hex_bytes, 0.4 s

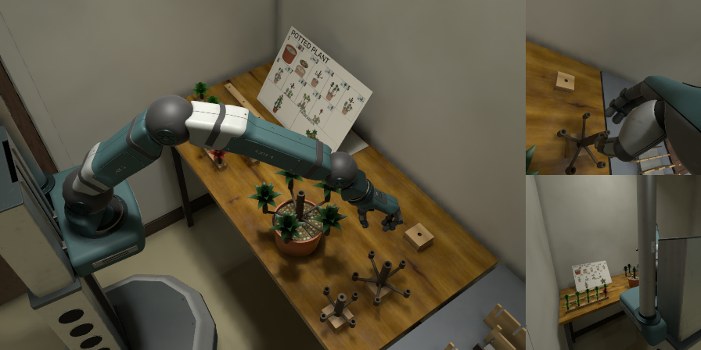R 269 972 645, -1 100 -4, 100 1 -3, 32, tips 15 25 124, 24 71 125, 6 71 125. Base. Camera 1976, 0 77 64, 100 0 0

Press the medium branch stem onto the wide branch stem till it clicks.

66E99FAC87FF7C782B9F4800800800800800800800800800800800800
